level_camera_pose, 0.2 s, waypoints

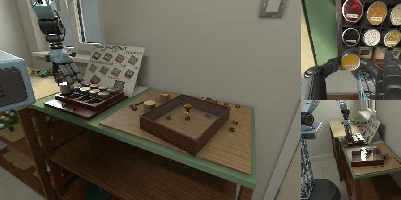R -447 277 856, 3 100 -3, 87 -4 -48, 49, tips 0 -37 175, 30 105 172, 0 35 177, -30 96 176. Base. Camera 381, 0 40 92, 100 0 0
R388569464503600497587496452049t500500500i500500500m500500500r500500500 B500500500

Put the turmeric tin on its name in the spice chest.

R388570464503600498587497451034t500532489i500502499m500452479
